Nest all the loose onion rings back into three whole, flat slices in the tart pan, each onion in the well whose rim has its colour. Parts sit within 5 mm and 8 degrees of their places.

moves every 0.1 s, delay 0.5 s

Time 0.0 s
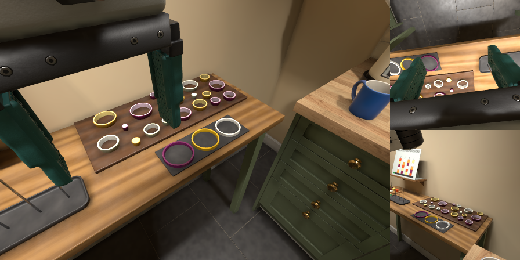C544 R480531283500600500421500438094e548491325

hold
B502500498
B508500493
B515500487
B521500481
B526499476
B531499473
B534499470
B535499468
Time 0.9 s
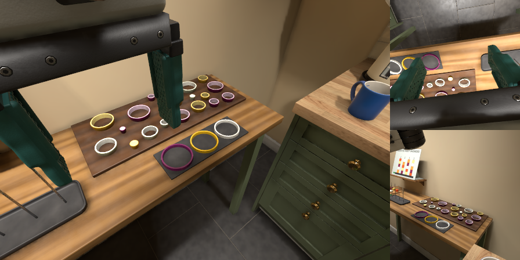C544 R484532286500600500421500439094e553493328

B535499469
B533499471
B529500474
B524500479
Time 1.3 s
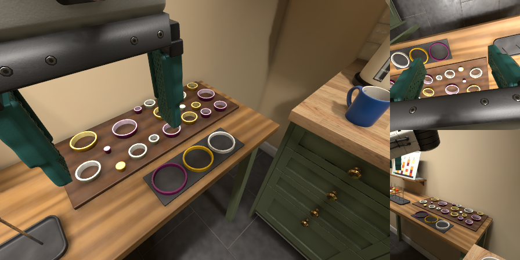C544 R483531286500600500420500440094e552491327

B518500485
B510500491
hold
hold
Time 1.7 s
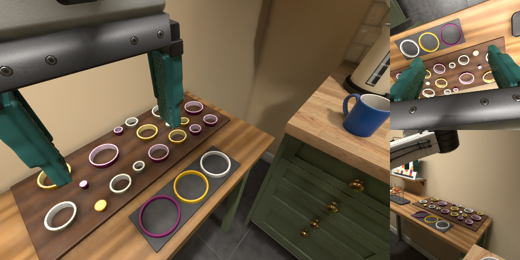C543 R481536284500600500420500439094e550496325

hold
R495507504
R488516509
R481527516
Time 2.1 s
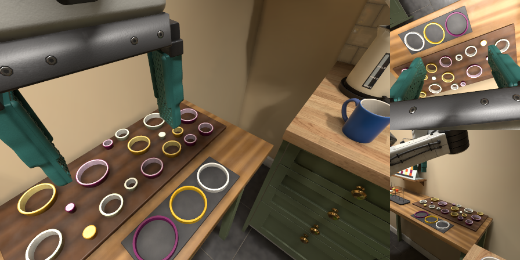C543 R483537278500600500422500437094e551497321

R476533520
R473538523
R471540523
R470541524
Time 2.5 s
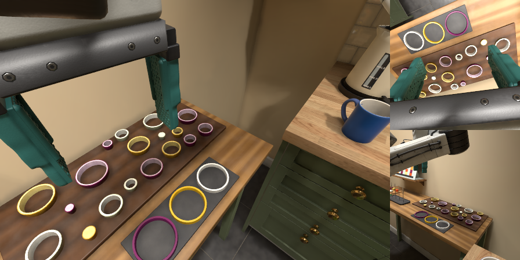C543 R480540280500600500422500437094e549500322

R470541524
R471541525
R471541525
R470541525
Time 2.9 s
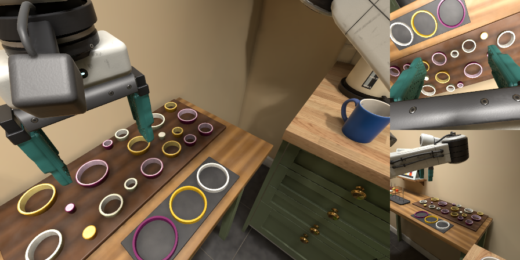C543 R469556289500600500422500437094e542509325

R470540524
R474536521
R478529518
R484521513
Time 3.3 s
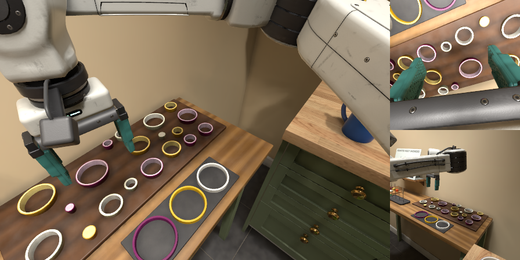C543 R456574300500600500422500437094e534520326

R490513509
R495506504
hold
hold
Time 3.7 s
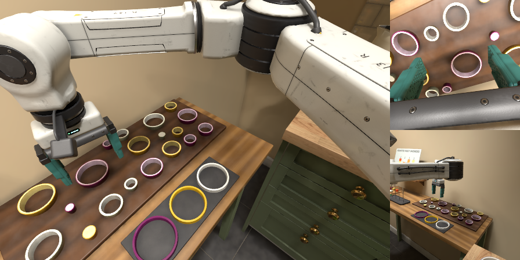C543 R445589309500600500422500437094e526529324

hold
hold
hold
hold
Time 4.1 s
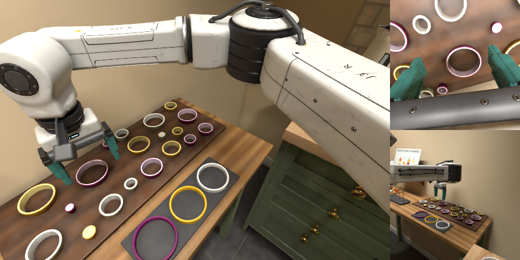C543 R442593311500600500422500437094e524531324

hold
R495506505
R489513510
R483519513
R481521515
R484518513
R489512508
R495505504
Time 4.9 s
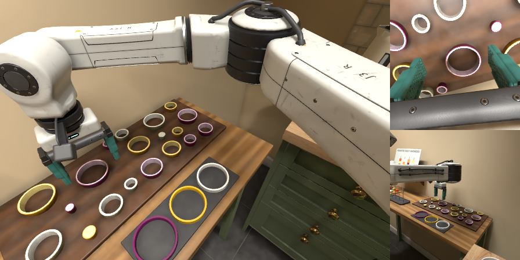C543 R441595312500600500422500437094e522533323

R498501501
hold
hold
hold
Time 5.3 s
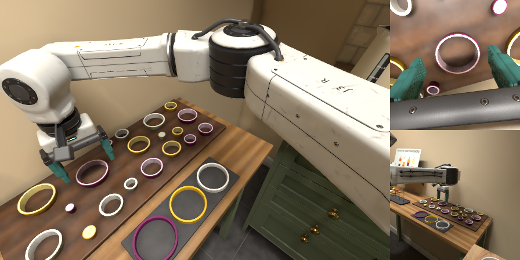C543 R434603318500600500422500437094e515537320

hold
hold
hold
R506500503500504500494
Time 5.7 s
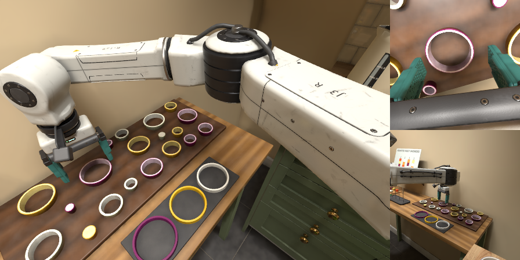C543 R433604318500600500422500437094e515537320

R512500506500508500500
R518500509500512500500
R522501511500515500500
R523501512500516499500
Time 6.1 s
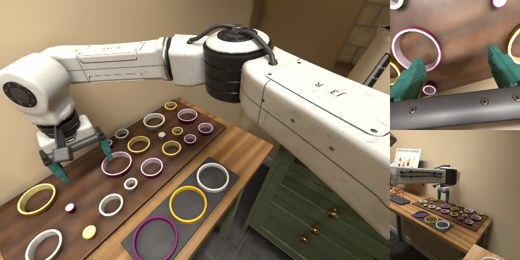C543 R433603318500600500422500437094e515537320

R520501510500515499500
R515500507500511500500
R510500505500507500500
R505500502
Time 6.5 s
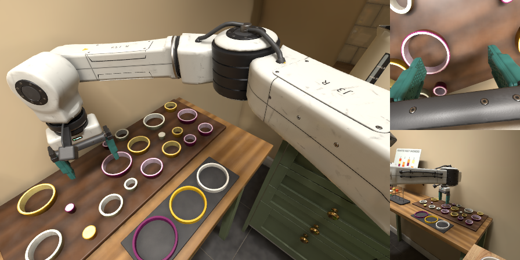C543 R438604321500600500414500448090e522537323

hold
hold
hold
R500506500
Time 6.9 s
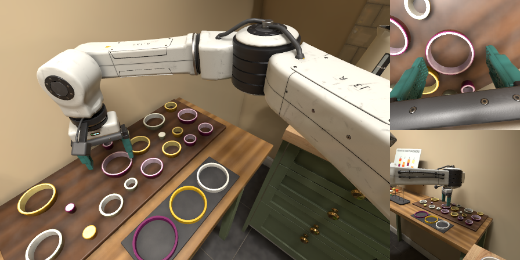C543 R446604325500600500406500466088e528537325

R500511500
R500512500
R500509500
R500506500
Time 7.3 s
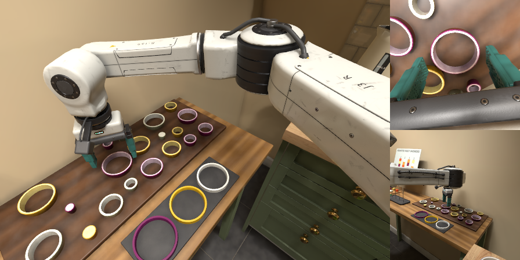C543 R447604326500600500406500467088e529537325

hold
hold
R500499499500501500487
hold
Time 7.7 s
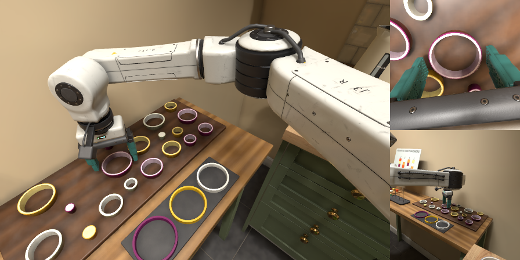C543 R447609326500600500406500467088e528539325

R500500500
hold
hold
hold
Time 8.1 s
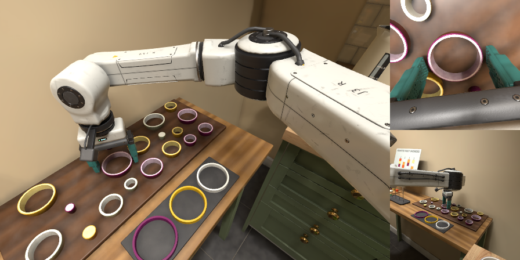C543 R447609326500600500405500467088e528540325

hold
hold
R501489499
R503479497
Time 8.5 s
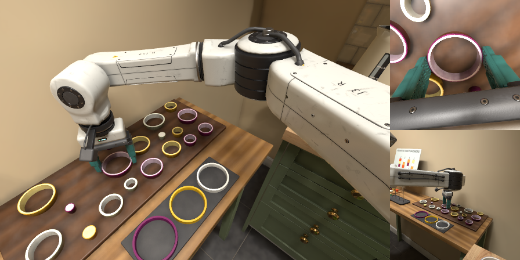C543 R447610326500600500405500468078e528540325

R511477484
R520481470
R528488460
R532495456
R534499454
R534500453
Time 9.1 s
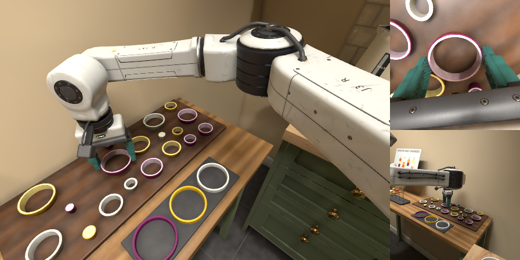C543 R448604324500600500405500468078e531536326

R533501453
R532504454
R528508460
R523511467e503510501
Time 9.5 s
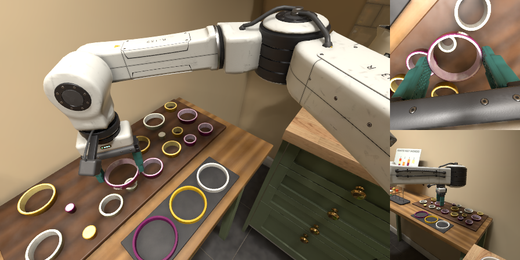C543 R460600307500600501405500468078e540533328

R514512479
R507512489
R503508495
hold
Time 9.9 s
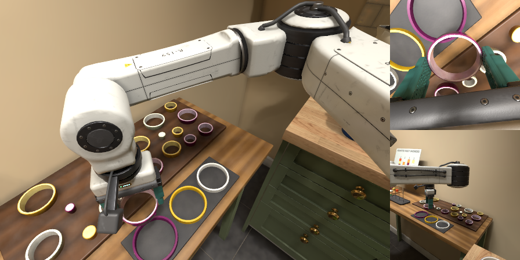C543 R474601288500600501405500468078e545532329

hold
hold
R500504501
R500508501
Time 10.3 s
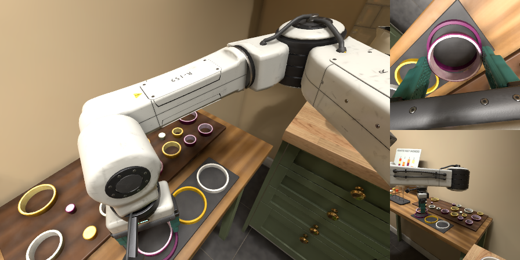C543 R479607281500600500405500468078e544537329

R500510500
R500509500500500500510
R500506500500500501506
hold
hold
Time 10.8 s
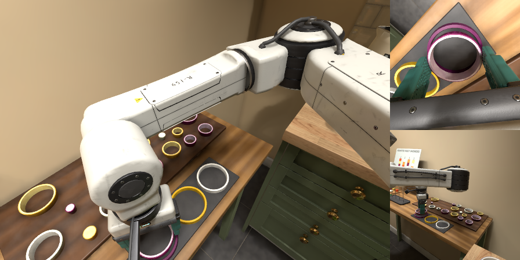C543 R479608281500600500405500468078e545538329

hold
hold
hold
R500500500
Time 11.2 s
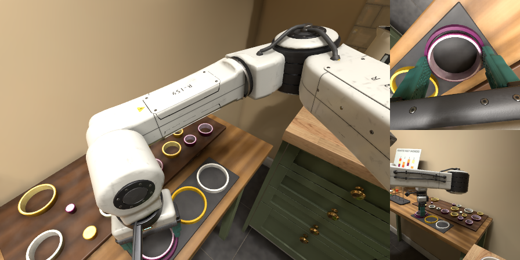C543 R479611281500600500405500468079e545539329

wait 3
R500490500
R501481503500500499494
R503478517
R505481533500500500500
R506487544
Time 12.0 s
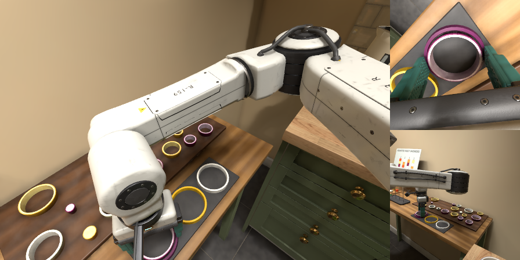C543 R479612281500600500405500468084e545539329

R507494549
R508499551
R508500552
R508500552
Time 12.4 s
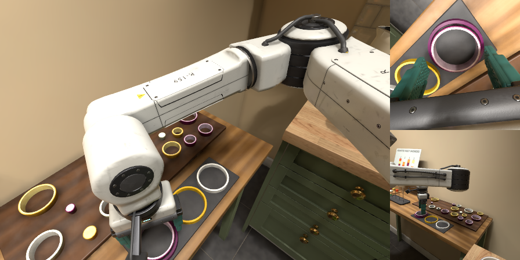C543 R480604286500600500405500468084e550534329

R508500551
R508500551
R507500551
R507499551
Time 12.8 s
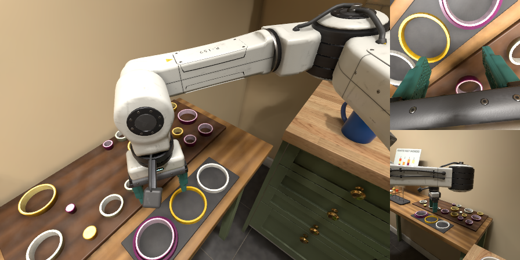C543 R483602306500600500405500467078e562533329

R507499551
R507500551
R507500551
R507501551
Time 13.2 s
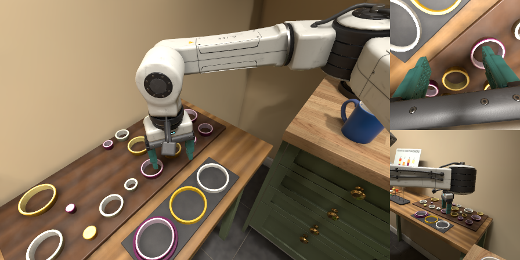C543 R486602329500600500405500467078e568533328

R507501550
R506502545
R505503537
R503505526
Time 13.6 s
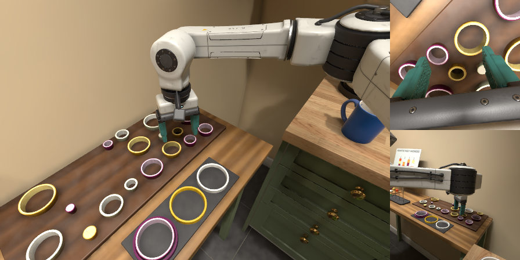C543 R489602351500600499405500468078e567534329

R502506515
R501504507
R500501502
hold
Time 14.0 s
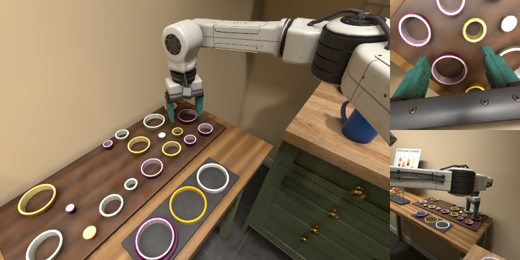C543 R492603371500600499405500467078e561536329

hold
R500505500
R500511501
R499512501
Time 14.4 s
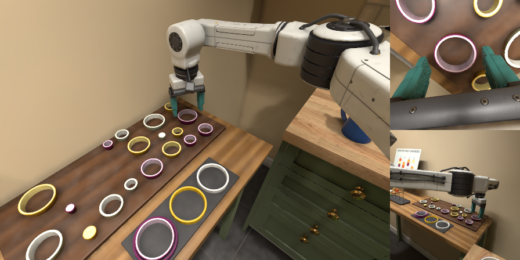C543 R493605377500600500405500468078e559537329

R499509500
hold
hold
hold
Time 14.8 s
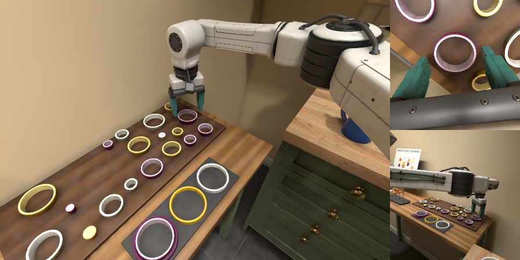C543 R492606377500600500405500468078e559538329

R501500500500500500487
hold
hold
R500500500
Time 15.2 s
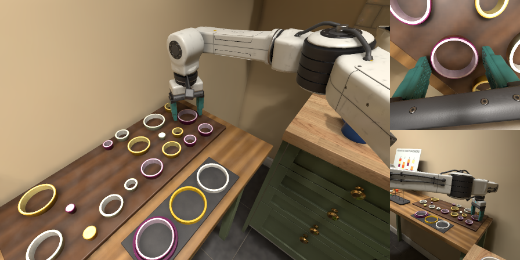C543 R492610377500600500405500468078e558540329

hold
hold
hold
hold
hold
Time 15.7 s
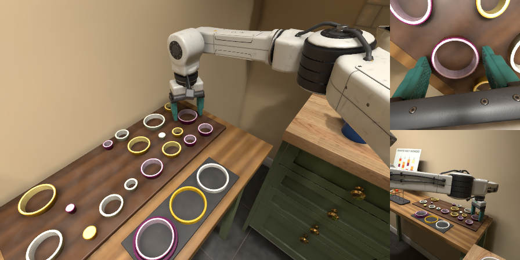C543 R492610377500600500405500467071e558540329

hold
R500501500
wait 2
R500491499
R499482496
R497478483
R495481467
R494488455e518495499
R493494450e516499498
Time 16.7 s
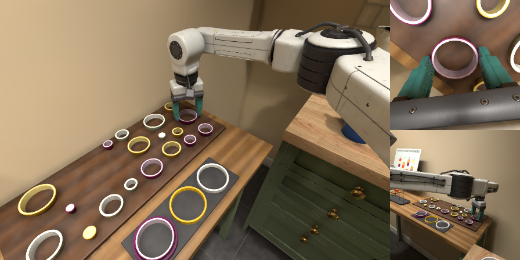C543 R492609377500600500405500467068e559539329

R493498448e513499499
R493499447
R493500447
R493501447
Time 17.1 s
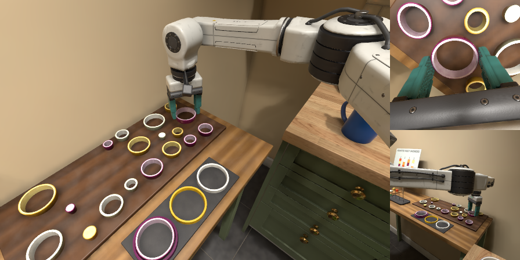C543 R490601365500600501405500468068e564535329

R493499447
R492500447
R492500447
R492500447
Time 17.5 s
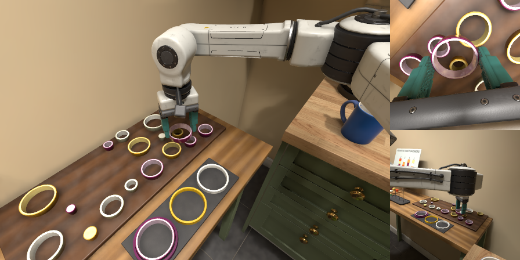C543 R487602343500600501405500468068e568534328

R493500448
R492500448
R492501448
R493502449
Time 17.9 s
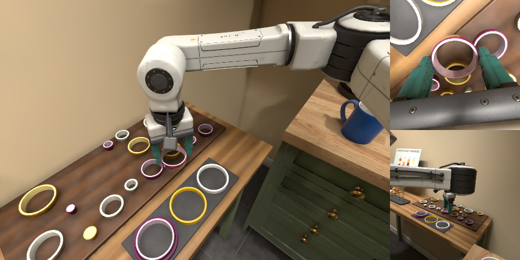C543 R484601320500600501405500468068e566533329

R494504455
R495507463
R496509475
R498509486
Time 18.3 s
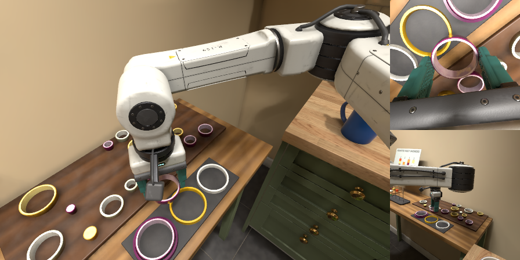C543 R481602298500600500405500468068e557533329

R500506495
R500502499
R500500500
hold
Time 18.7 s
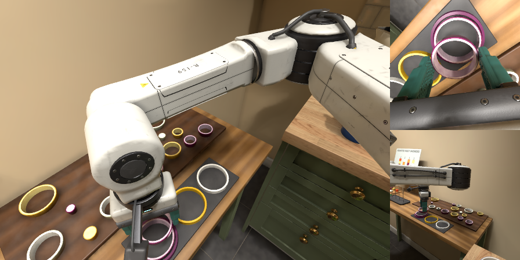C543 R479605282500600500405500468068e546535329

R500500500
R500505500
R500510500
R500511500
R500509499500500500510
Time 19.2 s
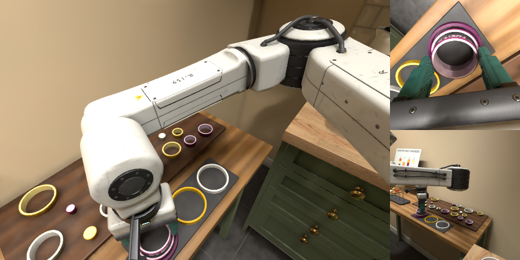C543 R479606281500600500405500468068e545536329

R500505500500500500506
R500502500
hold
hold
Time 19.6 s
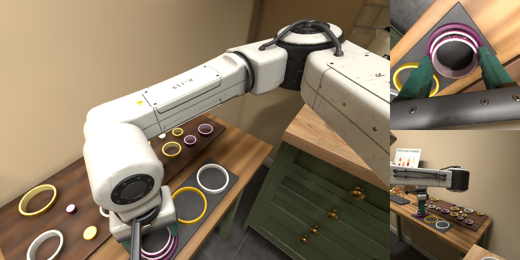C543 R479610281500600500405500467068e545538329

hold
hold
hold
hold
